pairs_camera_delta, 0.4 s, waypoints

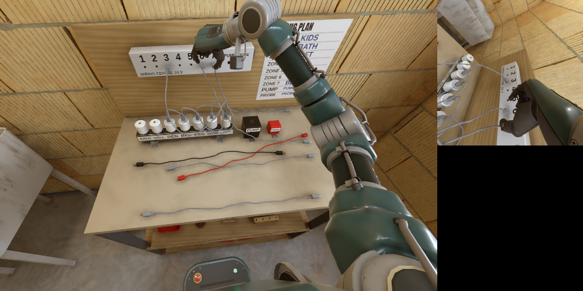R -38 -266 533, -11 12 99, -96 -28 -7, 29, tips 15 16 124, 15 77 126, 6 44 74, -10 40 66, -22 40 59. Base. Head -9 52. Camera 584, 0 -61 -79

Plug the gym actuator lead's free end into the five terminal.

position x=+150 y=+27 z=+60 rotation rx=-2.6 ry=+18.3 rz=+18.9 grip=+1 thumb thumb_x=+0 thumb_y=+0 thumb_z=+0 index index_x=+0 index_y=+0 index_z=+0 middle middle_x=+0 middle_y=+0 middle_z=+0 ring ring_x=+0 ring_y=+0 ring_z=+0 little little_x=+1 little_y=+0 little_z=-1 | base forward=+0 left=+0 turn_left=+0.0 | head pan=-0.1 tilt=+0.0
